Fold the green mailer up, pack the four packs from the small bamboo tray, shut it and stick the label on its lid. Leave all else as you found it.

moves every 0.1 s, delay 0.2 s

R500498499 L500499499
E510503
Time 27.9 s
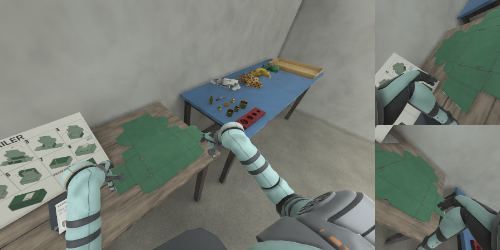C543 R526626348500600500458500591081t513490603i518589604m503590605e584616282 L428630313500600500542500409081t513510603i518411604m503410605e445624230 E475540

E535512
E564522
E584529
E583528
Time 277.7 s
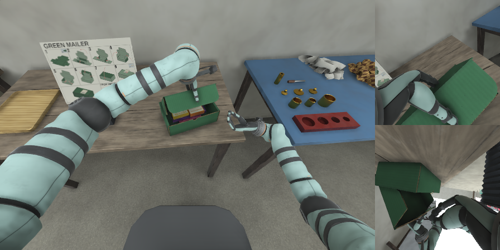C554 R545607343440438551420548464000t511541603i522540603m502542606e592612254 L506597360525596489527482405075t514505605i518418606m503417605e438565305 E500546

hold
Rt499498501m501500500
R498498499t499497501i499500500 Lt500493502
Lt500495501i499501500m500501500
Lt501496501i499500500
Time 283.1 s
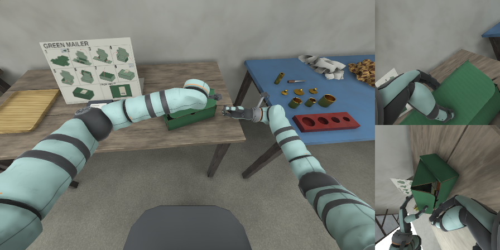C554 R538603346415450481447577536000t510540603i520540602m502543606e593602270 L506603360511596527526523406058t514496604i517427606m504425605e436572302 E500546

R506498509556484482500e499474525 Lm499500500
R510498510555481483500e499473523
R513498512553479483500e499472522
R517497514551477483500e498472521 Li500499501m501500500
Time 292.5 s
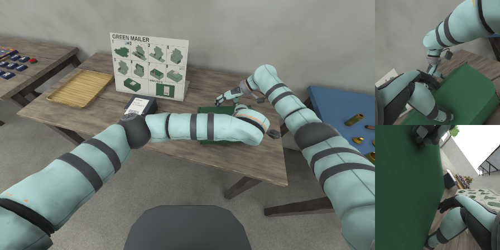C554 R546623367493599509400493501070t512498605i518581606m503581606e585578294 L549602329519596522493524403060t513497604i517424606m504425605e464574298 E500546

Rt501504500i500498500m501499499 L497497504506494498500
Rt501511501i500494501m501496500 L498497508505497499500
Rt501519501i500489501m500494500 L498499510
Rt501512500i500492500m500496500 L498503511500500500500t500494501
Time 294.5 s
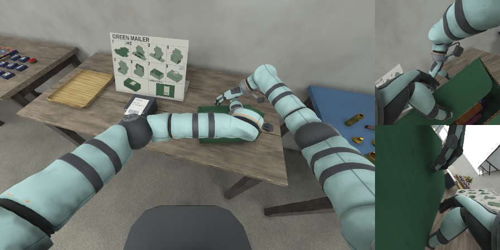C554 R546623367493599509400493501066t511501605i517579606m504580605e585578295 L547606338519593530505530405056t513494605i517424606m504425605e465574297 E500546

L501514495t499498500
L503508490t500498500e504500498
L504503487e505493501
L506500485498501500500t501497500m500507500e506490502
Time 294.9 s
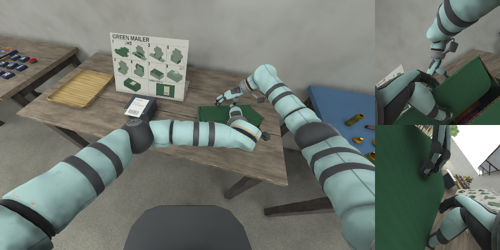C554 R546623367493599509400493501066t511501605i517579606m504580605e585578295 L548611336519591536505536407060t512495605i517424606m504421605e466577295 E500546

Rt500498500i500501500m500501500 L505499486495501500500i501504500m500509500e506488503
L502499491491500499500i501505500m500510500e502488504
L500500494488500499500m500511500e500492503
L499501495487500499500t501497500i500503500m500511500
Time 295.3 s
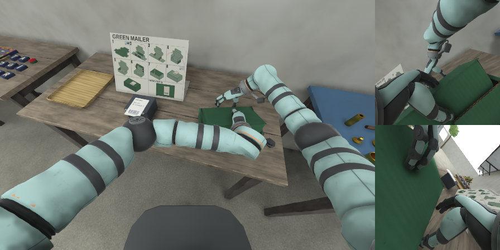C554 R546623367493599509400493501067t513500605i518579606m504580605e585578294 L550612331519592534504533406064t512497604i518422605m503419605e468573296 E500546

L499502496486500499500i499500500
L499505497483500500500t501498500i499499500m500510499
L499508498483500499500t500499500i500498500m500509499
L499510499487500499500e500498502
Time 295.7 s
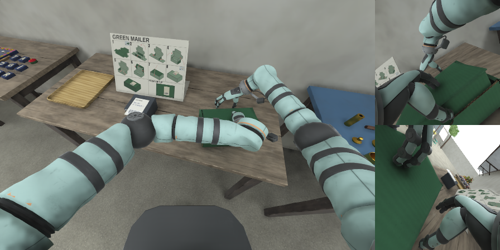C554 R546623367493599509400493501070t512498605i518580606m504581605e585578294 L550613329520597516505516401057t513495604i518426605m503423605e467572297 E500546

L499508499491500499500t500502500e500495502
Lt500503500m500501501
Lm500499502
Lm500498502
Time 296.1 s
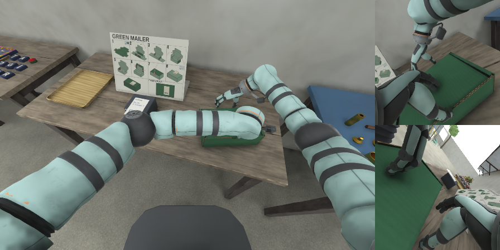C554 R546623367493599509400493501070t512498605i518580606m504581605e585578294 L550616328521598497505496400054t513494604i518425605m504430604e467570297 E500546

Lm500497502
Lm500497502
Lm500496502
R500497499t500504500i500497500m500495500 L499499499t500494500i500505500m500504501
R500493499t500510500i500491500m500490500 L498494499t500489500i500511500
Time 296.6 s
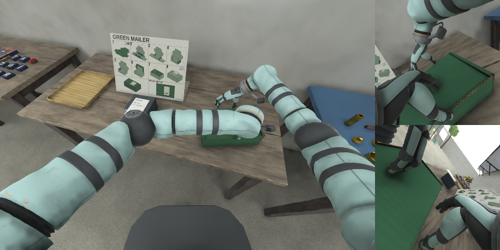C554 R546623368493599509400493501070t512498605i518580606m504581605e585578295 L550616328521598496505495400057t513496604i518425605m504430604e467570298 E500546

R500490500t500511500i500490500m500488500 L497487498t500489500i500512500
R500488499t500511500i500491500m500488500 L496479497t500495500i500505500m500505500
R500487498t500509500i500491500m500495500 L491475497t500497500i500503500
R501486498t500503500i500497500m500495500 L481473498501502499500t500493499i500505499m500503499
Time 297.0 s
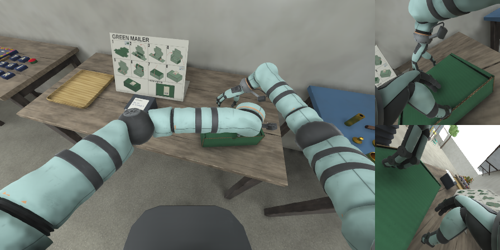C554 R547620367493599509400493501051t513507605i518571606m504571605e585577294 L549613327521598496505495400040t513487604i518435605m504433605e466569298 E500546

R502484499t500503500i500495500 L470478502502503498500t499500500i500502500m500501500
R503482499i500496499 L459490506504504497500t500494499i500504499m500503499
R505480498t501515498i499487498m500495499 L451500508504506497500t500501500i500498500m500500501
R507478497t500501500i500499500m500499500 L449504508504506497500e442508501
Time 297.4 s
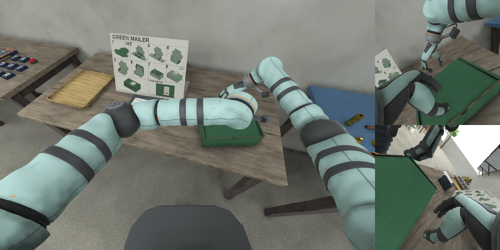C554 R548614368493599509400493501039t513513605i518565606m504564605e587575295 L540603328523597498502497400034t513484604i518438605m504437605e457567302 E500546

R510479495500501499500t500499500 L449505508505506497500i500498501e442506496
R516482492499503499500m500502500 L450505508505506497500
R521485490498505499500i500503500 L450504507504506497500
R523488489498505500500 L450505507504506497500
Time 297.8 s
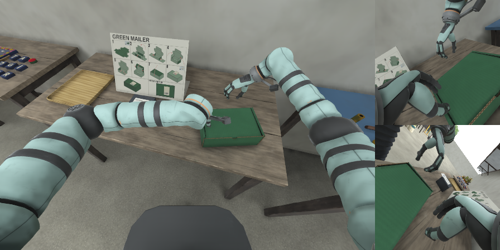C554 R552606366494599509400494503033t513517605i518562606m504563605e591572294 L518606332528596503492505400034t513484604i518437605m504437606e432570302 E500546

R524491488499505500500 L451505506505505497500
R525492488499505499500 L452505504508504498500
R526493487498505499500 L454506502512502500500e457501473
R526494487498505499500 L455506500515499501500
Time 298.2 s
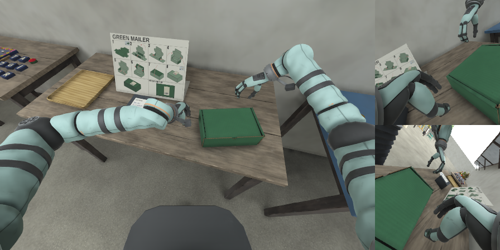C554 R563602362495600507401495511036t513515605i518564605m504564605e600571289 L496608336533594508484513402034t513484604i518437606m504437606e407572294 E500546

R526494487498505499500 L456506498516498502500
R526494487498506499500 L457506497517498502500
R526493487499505500500 L457507496518497502500e472506464
R526493487499505500500e515492487 L457507497518497502500
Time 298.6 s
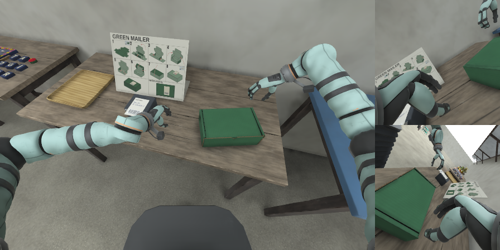C554 R575599357497600505402496519036t513515605i518564605m504564605e609569283 L476611337532590529484535408034t513484604i518437606m504437606e390574280 E500546

R526494488498505499500 L457507497518497502500
R526494488498505499500 L457508497518497502500
R526494487498505499500 L457508497518497502500
R526494487499505499500 L457508498518497502500e489506466
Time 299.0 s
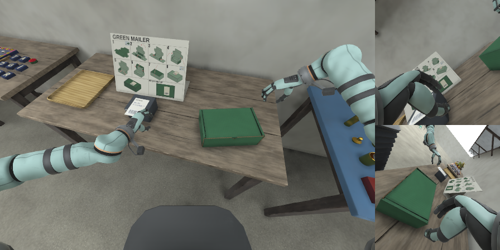C554 R587597352498600503404498527036t513515605i518564605m504564605e616566276 L457614336527580554486559420034t513484604i518437606m504437606e378576263 E500546

R526494487499505499500 L456508498518497502500e492505470
R526494488498505499500 L456508498518498502500e495507473
R521495490498505499500 L465507498514498502500
R510496495 L483503498507499501500
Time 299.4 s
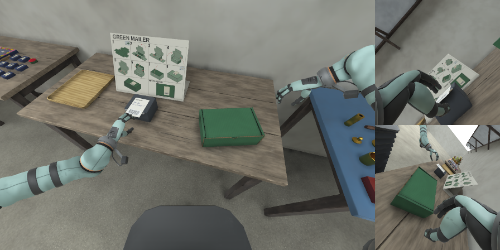C554 R599595346500600501406499535036t513515605i518564605m504564605e622563270 L437617336522563574486577438034t513484604i518437606m504437606e372578247 E500546

R502498498 L496499500503499500500
R500499499
L500499500
hold
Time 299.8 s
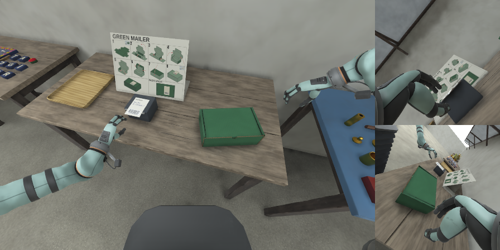C554 R603594344500600500407500538036t513515605i518564605m504564605e624561267 L431618336521556580486583446034t513484604i518437606m504437606e372579242 E500546

L500499500
L503499511
L507500523
L508500525
L507500522
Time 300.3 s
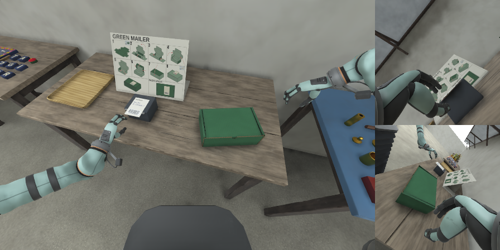C554 R603594344500600500407500538036t513515605i518564605m504564605e624561267 L431618338521556580486583446034t513484604i518437606m504437606e372580244 E500546

L505499517
L504499513e506502513
L503499511
L503499510
